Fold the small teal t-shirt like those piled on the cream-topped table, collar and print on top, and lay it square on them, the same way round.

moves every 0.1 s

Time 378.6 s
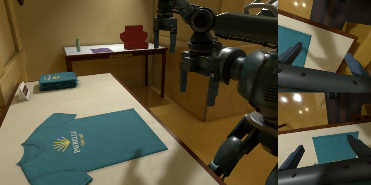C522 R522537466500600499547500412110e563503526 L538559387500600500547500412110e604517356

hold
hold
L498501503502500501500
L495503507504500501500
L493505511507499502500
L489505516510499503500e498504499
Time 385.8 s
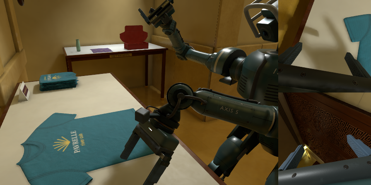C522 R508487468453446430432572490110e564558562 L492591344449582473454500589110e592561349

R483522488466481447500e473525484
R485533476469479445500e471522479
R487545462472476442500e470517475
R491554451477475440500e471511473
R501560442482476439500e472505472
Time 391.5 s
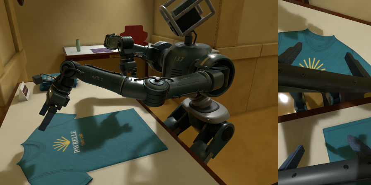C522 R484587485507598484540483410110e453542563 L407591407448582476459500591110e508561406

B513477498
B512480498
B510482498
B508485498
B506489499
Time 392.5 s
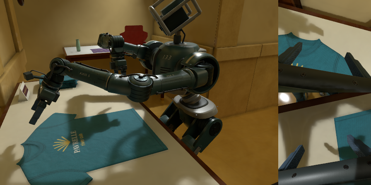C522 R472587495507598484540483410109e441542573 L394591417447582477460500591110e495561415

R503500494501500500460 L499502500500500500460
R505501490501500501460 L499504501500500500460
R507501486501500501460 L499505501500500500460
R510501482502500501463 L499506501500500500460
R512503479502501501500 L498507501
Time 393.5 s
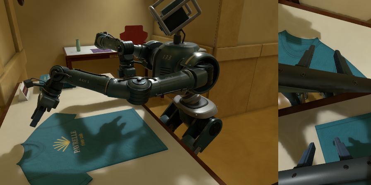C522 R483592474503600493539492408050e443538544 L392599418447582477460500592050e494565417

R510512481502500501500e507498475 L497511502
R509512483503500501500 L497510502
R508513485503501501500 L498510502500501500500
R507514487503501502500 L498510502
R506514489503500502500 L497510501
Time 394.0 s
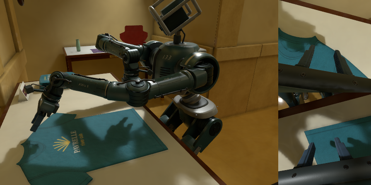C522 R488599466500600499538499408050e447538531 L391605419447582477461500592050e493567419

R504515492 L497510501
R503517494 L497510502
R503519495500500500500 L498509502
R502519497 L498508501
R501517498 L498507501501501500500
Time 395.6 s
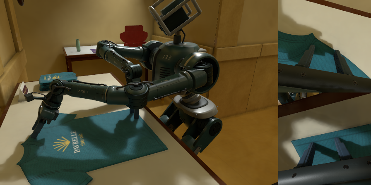C522 R490614462500600500538500408050e448546524 L389613420447582478462500592050e492571421

R501505500 L500505500
R501505500 L500505501
R501507500 L500505500
R501508501 L500504500
L500505500
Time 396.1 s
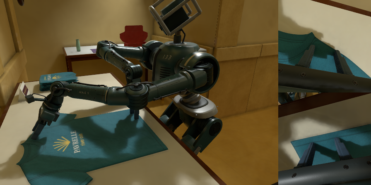C522 R490614462500600499538499408050e448547524 L389614420447581478462500592050e493572422

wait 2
R501506500501500500497 L500505500501500499497
R501504500
R501503501501500500497
R500504501501500499497 L500505500500500500497
R500504501
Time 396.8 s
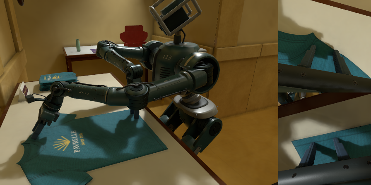C522 R490614462499600499538499407045e448547524 L389614420447582478462500592045e493572421

R500503501501500500497 L501505500501500499497
hold
R500504501501500500497 L500505499501500499497
hold
R500504501501500500497 L500505500500500499497
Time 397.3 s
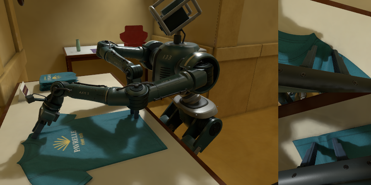C522 R490614462500600499538500407039e448547524 L389614420446581478462500593039e493572421

hold
R500504501501500500497 L500505500501499499497
hold
R500504501501500500497 L500505500501500500497
hold
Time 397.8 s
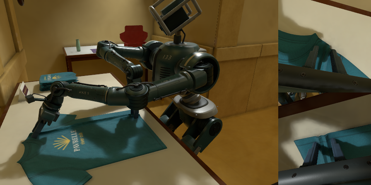C522 R490614462500600499538500407032e448547524 L389614420446581478462500592032e493572421

R499504501501500500497 L500505499500500499497
hold
R500504501501500499497 L500505500501500499497
hold
R500504501501500500497 L500505500500500499497
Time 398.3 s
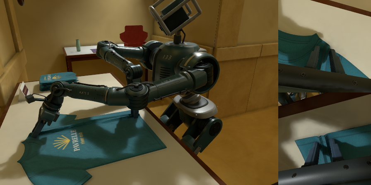C522 R490614462500600500538500407027e448547524 L389614420446581478462500592026e493572421

hold
R499504501500500500497 L500505499501500499497
hold
R500504501501500500497 L500505499500500500497
hold
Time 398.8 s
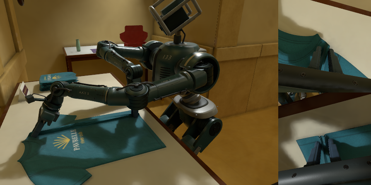C522 R490614462500600499538500407020e448547524 L389614420446581478462500593019e493572421

R500504500501500500497 L500505500501499499497
hold
R499504501500500500497 L500505500500500499497
hold
R500504501501500499497 L500505500501500499497
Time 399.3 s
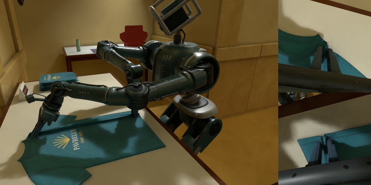C522 R490614462499600499538499408015e448547524 L389614420446581478462500592014e493572422

hold
R500504500501500500497 L500505499500500500497
hold
R500504501500500500497 L501505499501500499497
hold
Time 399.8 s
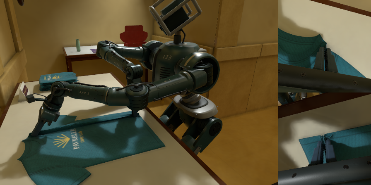C522 R490614462500600500538500408008e448547524 L389614420446581478462500593005e493572421

hold
L500505499
hold
L500505499500499499490
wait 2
R500503500
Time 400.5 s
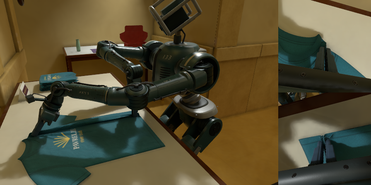C522 R490614462500600499538500408008e448547524 L389614420446581478462500592004e493572421

R500502500 L501503499
R500500500 L501500499
R500495500e501493501 L501496498
R500491499 L501491498
R501488498 L501487498
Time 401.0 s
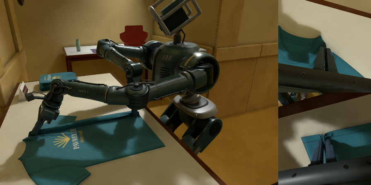C522 R490612462500600500538500408008e449545524 L390611420447582478461500592004e493571421

R501487499 L500486499
R500487499 L500485499
R500487499 L501486499
R501488499 L501487499
R500489499 L501488499
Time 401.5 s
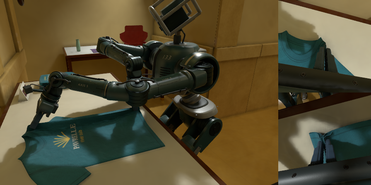C522 R491605462500600500538500408008e450541524 L390603419447582478461500592004e493568420

R500492499 L501491500
R500495499 L500494499
hold
hold
hold
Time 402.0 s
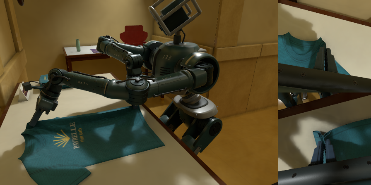C522 R490603461500600500538500408008e450540524 L390601419447582478461500592004e493566420

hold
hold
L500501501
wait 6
R500499500 L500499500
R500496500e500496500 L500496500e500494499
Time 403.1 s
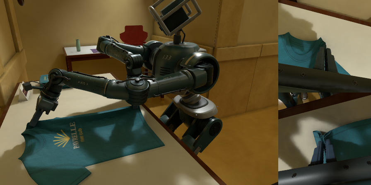C522 R491602461500600500538500408008e450540524 L390601419447582478461500592004e493566420

R500492500e500491500 L500492500e500489499
R500487500e500487500 L500487500e500486500
R500483500e500483500 L500483500e500483500
R500480500e500480500 L500479500e500480500
R500476500e500478500 L500476500e500478500
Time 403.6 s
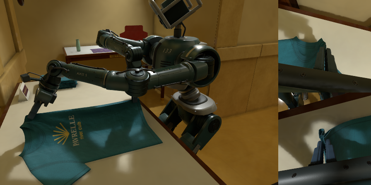C522 R491593461500600500538500408008e450532524 L390592419447582478461500592004e493558420

R500474500e501476500 L500474500e500476500
R500477500e501478500 L500477500e500478500
R500480500e500480500 L500480500e500480500
R500480500e500481500 L500481500e500481500
R500481500e500481500 L500481500e500481500
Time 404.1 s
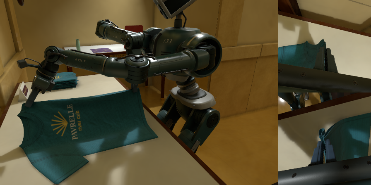C522 R491581461500600500538500408008e450520524 L390580419447582478461500592004e493546420

R500482500e500481500 L500482500e500482500
R500482500e500481500 L499482500e500482500
R500482500e500482500 L499482500e500482500
R500482500e500482500 L500481500e500482500
R500481500e500482500 L500481500e500482499
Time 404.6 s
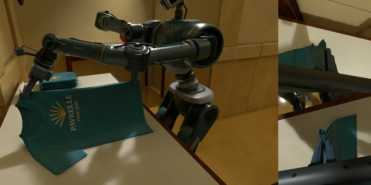C522 R490571461500600500538500408008e450510524 L390569419447582478461500592004e493536420

R500483500e500483500 L500484500e500483499
R500485500e500484499 L500485500e500484499
R500484500e500483499 L500484500e500483500
R501481500e500481500 L500481500e500481500
R501481500e500481500 L500480500e500481500
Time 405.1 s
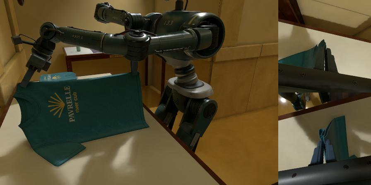C522 R491561461500600500538500408008e450500524 L390560419447582478461500592004e493526420

R500482500e500482500 L500482500e500482500
R500481500e500482500 L500482500e500482500
R500482500e500483500 L500483500e500483500
R500482500e500483500 L500482500e500483500
R500484500e500483500 L500483500e500483500
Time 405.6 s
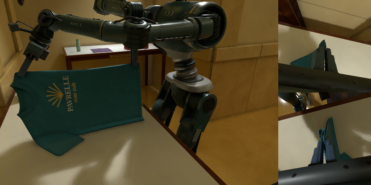C522 R491551461500600500538500408008e450491524 L390550419447582478461500592004e493516420

R500483500e500483500 L500483500e500483500
R500484500e500483500 L500484500e500483500
R500483500e500483500 L500483500e500483500
R500483501e500483500 L500483500e500483500
R500484500e499483500 L500484500e500483500
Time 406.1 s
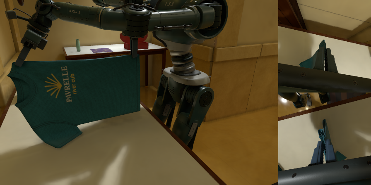C522 R491542461500600500538500408008e450481524 L390541419447582478461500592004e493507420

R500488500e499484499 L500487500e501484499
R500492500e500489499 L500491500e501489500
L500497500
hold
hold
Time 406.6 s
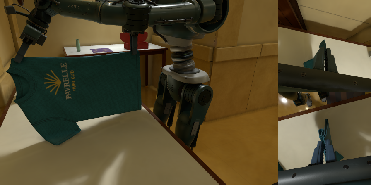C522 R490539461500600500538500408008e450477524 L390538419447582478461500592004e493502420

hold
hold
R500499500
hold
hold
hold
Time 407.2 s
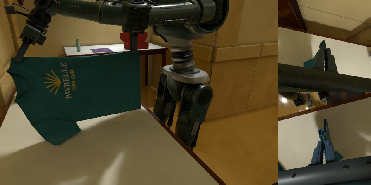C522 R490539461500600500538500408008e450477524 L390538419447582478461500592004e493502420

hold
hold
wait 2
R500499500 L500499500
R500498500 L500498500
R500496500 L500496500
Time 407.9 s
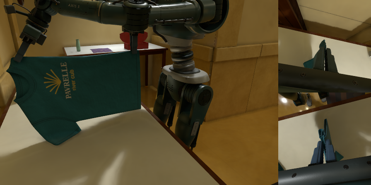C522 R490539461500600500538500408008e450476524 L390537419447582478461500592004e493502420

R500495500 L500495500
R500494500 L500494500
R500494500 L500493500
R500493500 L500492500
R500491500 L500492500
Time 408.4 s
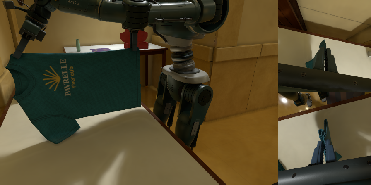C522 R490536461500600500538500408008e450475525 L390534419447582478461500592004e493500420

R500490501500499500500 L500491499
R499489503 L501489498500499500500
R498488505500498500500 L502488496500497500500
R497488506500496500500 L503487494500496500500
R497488507500495500500 L503488492500496500500
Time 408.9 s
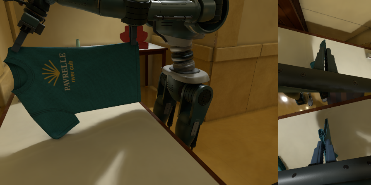C522 R490529463500600500542500409008e450473527 L391528418448582476458500591004e493497420

R496487509501495500500 L503487491500495499500
R494486511501494500500 L504487489500494499500
R493487511500493500500 L505487489500493500500
R492488512500493501500 L505488487500492501500
R490488513500492501500 L505488487500492500500
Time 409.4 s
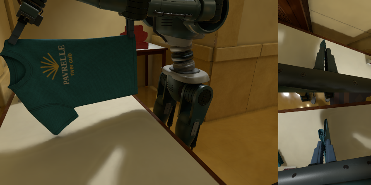C522 R486522469499600500552500415008e448470533 L393521412451582471448499585004e493493420

R488489514500491501500 L506490485500491500500
R486492514500491502500 L507492485500490501500
R484494514500490502500 L507494484500490502500
R483496514499490502500 L507496484500490502500
R482498514499490503500e495500520 L508498484500489502500
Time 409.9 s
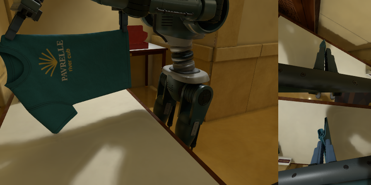C522 R479518476496600499565501424008e444471543 L397517404455581463435498576004e494491418

R480499513500489503500 L508499484500489502500
R478500512500489504500 L508500483500489502500
R477501512500489504500 L508501483501489503500
R474500511500489504500 L508501484501489504500
R473499510500488504500 L508500485500489504500
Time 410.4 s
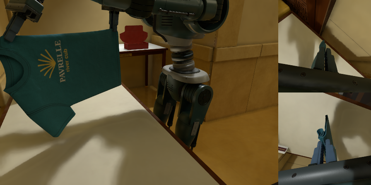C522 R465518483489599496580506441008e442473554 L402517395460579454420493559004e496492414

R471499510500488505500 L508500485501488504500
R470500509500488506500 L508500485501488504500
R469501507500488506500 L508500485501488505500
R467500506501488506500 L508500485501488505500
R465500505501488506500 L508500487502488505500
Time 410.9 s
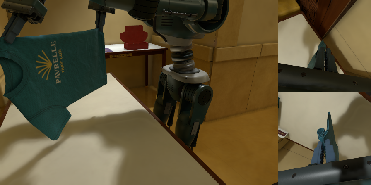C522 R448518487480598492591515461007e441476563 L406517386464577447409485539004e499493410

R464500504501488506500 L508500487502488505500
R463500503501488506500e501501511 L507500488502488506500
R462500501501488506500 L507500489503488506500e504498495
R460499500502488506500 L508500489503488506500
R459500499502488506500 L507499490503488506500
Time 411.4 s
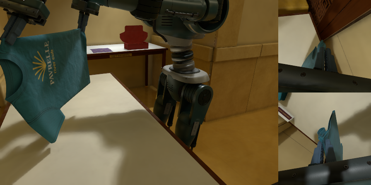C522 R427518488472595489595526483007e440478568 L411517380468576443405473517004e501493407

R459500497502488506500 L506501492504489505500
R460500496502488506500 L506500493504489505500
R462500495503489506500 L506500494503489505500
R464500494503490505500 L505500495503490504500
R465500493503490504500 L505500495504491504500
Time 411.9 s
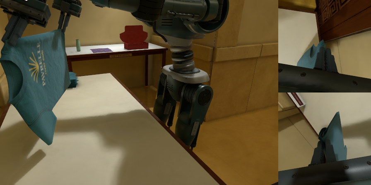C522 R406518486465593486593536504007e440481566 L414517376473577442407463495004e501494407

R467499492502490504500 L504500496504491504500
R470499492502491504500e500499488 L504500498504492503500
R471499493502492503500 L503500499504492502500
R474499493503493503500 L503500499503493502500
R476500492503493502500 L502500500503494502500
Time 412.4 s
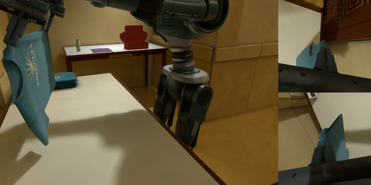C522 R389518482462591485589541521007e439481558 L416517375477579444411459479004e501494407

R479500493502494502500 L502500499503494502500
R480499494502495502500 L502500500503495502500
R483499495502496502500 L502500501502496501500
R486499494501496501500 L502500500502496501500
R488499495501496501500 L501499500502496501500
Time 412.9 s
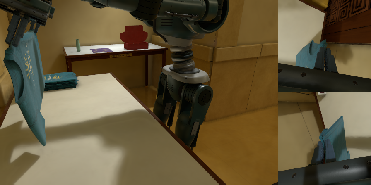C522 R379518478461591484585542531007e440482549 L417517375479581446415458469004e500493408

R490500497501497501500
R493500498 L501500500501498500500
R495500499501499501500
R497500499
hold
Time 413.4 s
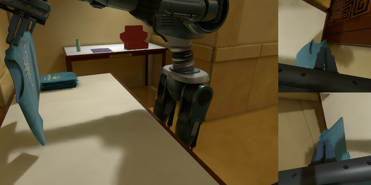C522 R375518477461591484584542535007e441483544 L417517375481582446416458465004e500493409

hold
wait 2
L500500500
hold
R499499501
hold
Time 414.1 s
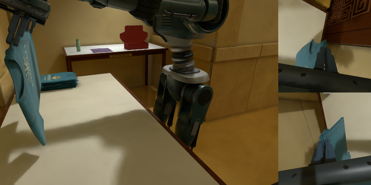C522 R375518477461591484584542535007e441483544 L417517375481582446416458466004e500493409

hold
hold
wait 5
R501502500 L501501500
R502504501 L502503501
R502506502 L503506501500499501500
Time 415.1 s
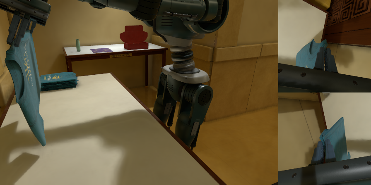C522 R375519477461591484584542535007e441483545 L417518376481582446416458466004e500493408

R503507501 L503508501
R505509501 L505509501
R507510503 L507510502
R509511504499500500500e498501515 L509511503
R511511504499500501500 L511511505500500501500
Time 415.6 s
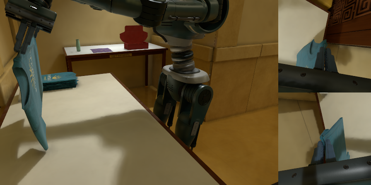C522 R378524478460590484584543534007e439485550 L420523377480582446417457465004e503498404

R514511506 L514511506
R517512507 L517511506
R520513509 L520512508500500501500
R522513509500500501500 L522513509e520508483
R524514509 L524514509e520510485
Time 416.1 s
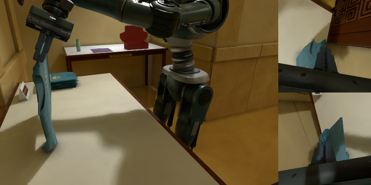C522 R388530482459589483583545534007e438487561 L430530381478581446418455466004e513504395

R524514510 L524515509500500500500e519511487
R522516510500500500500 L523516509
R521517509499500501500 L521516508500499501500
R521518508 L521518508
R521518508500499501500 L521519508499500501500
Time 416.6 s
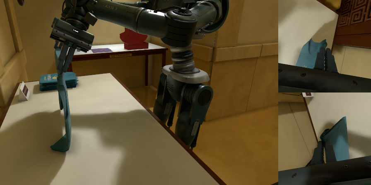C522 R400539487457589482582546533007e439490571 L442539386477581445418454466004e523510389

R520518508 L521519508
R520519508 L520519508
R520520509500500500500 L520519508500500501500
R520519508499500501500 L520519508
R520519508e502506509 L520519508500499501500
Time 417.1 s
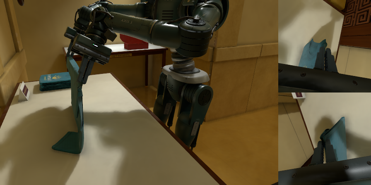C522 R411550492456588481581548534007e439495577 L453549391475579444419452467004e532516386

R520519508500500501500 L520519508
R520519508 L519520507500500501500
R520520508500500501500 L519519507
R520520508 L520520508
R519520508 L519520508500500501500
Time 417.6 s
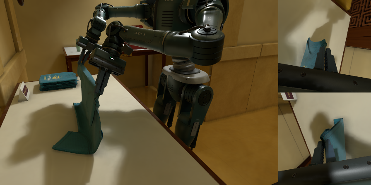C522 R422560496454587481580550533007e440500580 L464560395474579444420450467004e540521384

R519521508500500501500 L519521507
R519520508 L519521507499499501500e513504499
R519520508500500501500 L519520507
R519520508 L519520508500500501500
R519521508499500501500 L519521508
